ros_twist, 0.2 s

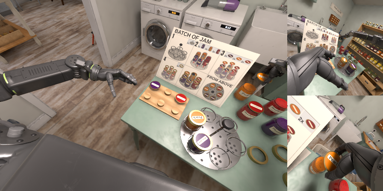R 669 -398 176, -2 1 -100, 97 -24 -2, 59, tips 13 3 104, 20 75 105, 5 74 105, -8 34 55, -18 33 49. L 379 179 232, -49 -80 -34, -85 52 -1, 81, tips 13 11 103, 18 -85 105, 3 -89 106, -11 -90 103, -23 -85 87. Base. Camera 122 22 600, 54 17 -82, 30 -95 0

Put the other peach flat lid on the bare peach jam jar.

right_twist: {linear: {x: 0.028, y: -0.029, z: -0.070}, angular: {x: -0.03, y: -0.02, z: 0.13}}
right_gripper: {position: 0.057}
right_thumb: {thumb_x: 0.000, thumb_y: 0.000, thumb_z: 0.000}
right_index: {index_x: 0.000, index_y: 0.000, index_z: 0.000}
right_middle: {middle_x: 0.000, middle_y: 0.000, middle_z: 0.000}
right_ring: {ring_x: 0.000, ring_y: 0.000, ring_z: 0.000}
right_little: {little_x: 0.000, little_y: 0.000, little_z: 0.000}
left_twist: {linear: {x: 0.000, y: 0.000, z: 0.000}, angular: {x: 0.00, y: 0.00, z: 0.00}}
left_gripper: {position: 0.081}
left_thumb: {thumb_x: 0.000, thumb_y: 0.000, thumb_z: 0.000}
left_index: {index_x: 0.000, index_y: 0.000, index_z: 0.000}
left_middle: {middle_x: 0.000, middle_y: 0.000, middle_z: 0.000}
left_ring: {ring_x: 0.000, ring_y: 0.000, ring_z: 0.000}
left_little: {little_x: 0.000, little_y: 0.000, little_z: 0.000}
cmd_vel: {linear: {x: 0.000, y: 0.000}, angular: {z: 0.00}}
